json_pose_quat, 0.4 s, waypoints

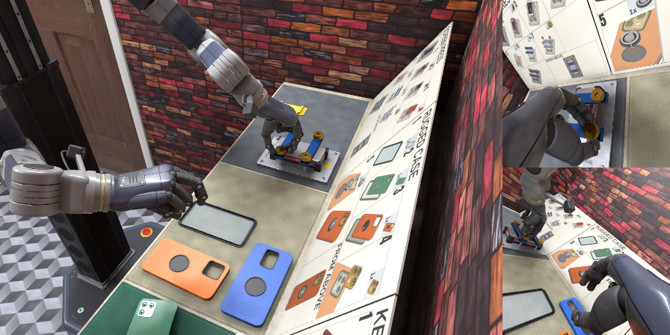R 437 -140 142, 39 35 -85, 63 56 53, 37, tips 15 20 125, 24 73 125, 6 73 125, -10 40 66, -21 39 59. L 497 172 66, 0 -1 -100, -82 -57 0, 28, tips 15 -24 124, 24 -67 126, 6 -67 126, -10 -40 66, -22 -39 59. Base. Camera 755 -508 635, -34 67 -66, 91 42 -3
{"right": {"position": [0.437, -0.140, 0.142], "rotation": [0.112, 0.393, 0.877, 0.251], "gripper": 0.037, "thumb": [0.015, 0.020, 0.125], "index": [0.024, 0.073, 0.125], "middle": [0.006, 0.073, 0.125], "ring": [-0.010, 0.040, 0.066], "little": [-0.021, 0.039, 0.059]}, "left": {"position": [0.497, 0.172, 0.066], "rotation": [0.002, 0.886, -0.464, 0.002], "gripper": 0.028, "thumb": [0.015, -0.024, 0.124], "index": [0.024, -0.067, 0.126], "middle": [0.006, -0.067, 0.126], "ring": [-0.010, -0.040, 0.066], "little": [-0.022, -0.039, 0.059]}, "base": [0.000, 0.000, 0.000]}

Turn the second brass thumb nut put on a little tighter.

{"right": {"ring": [-0.010, 0.041, 0.066]}, "left": {"gripper": 0.006, "thumb": [0.016, -0.036, 0.123], "index": [0.023, -0.057, 0.124], "middle": [0.006, -0.058, 0.124], "ring": [-0.010, -0.040, 0.065], "little": [-0.021, -0.039, 0.059]}}
